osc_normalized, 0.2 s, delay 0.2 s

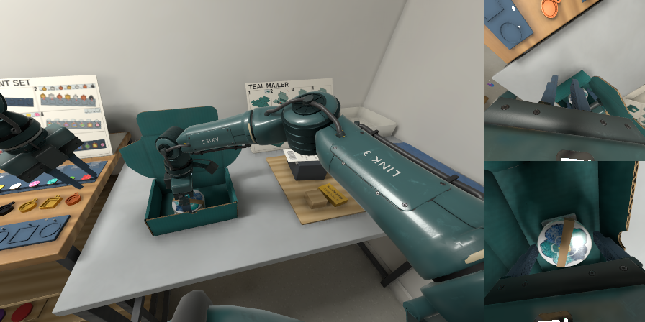R 499 58 34, 1 1 -100, -100 -3 -1, 106. L 500 277 174, 20 -18 -96, 70 -66 27, 26. Base. Camera 114 -19 461, 77 -18 -61, -22 -97 0

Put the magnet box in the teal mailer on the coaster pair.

[-0.027, -0.113, 0.261, 0.000, 0.000, 0.000, -0.93, 0.000, 0.000, 0.000, 0.000, 0.000, 0.000, 0.54, 0.000, 0.000, 0.000]
